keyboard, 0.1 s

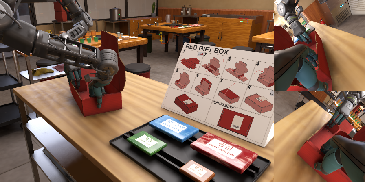R -160 401 863, 7 100 3, -56 1 83, 4, tips 17 40 124, 23 60 124, 6 57 122, -11 44 55. L -313 385 1057, 5 100 -3, -57 6 82, 55, tips 15 -12 124, 23 -82 125, 6 -82 125, -10 -41 66. Base. Camera 1262, 0 37 93, 100 1 0

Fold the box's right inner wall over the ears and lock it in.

R> x4 L> a7 s6 x1
